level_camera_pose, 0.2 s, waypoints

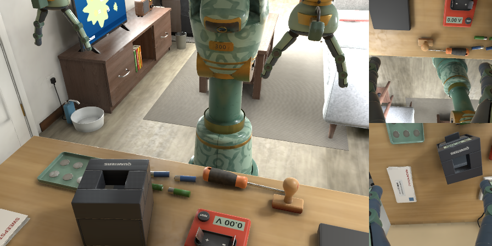R -214 205 572, 0 100 0, 95 0 -30, 83, tips 0 -49 96, 0 49 97. L 152 206 421, 0 100 0, -95 0 32, 83, tips 0 50 96, 0 -49 97. Camera 556, -2 55 84, 100 3 0
R446551393500600500595500470083t500500500i500500500 L538552355500600500405500532083t500500500i500500500

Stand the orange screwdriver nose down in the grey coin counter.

L536557359501600503410500543083t500499500i500501500
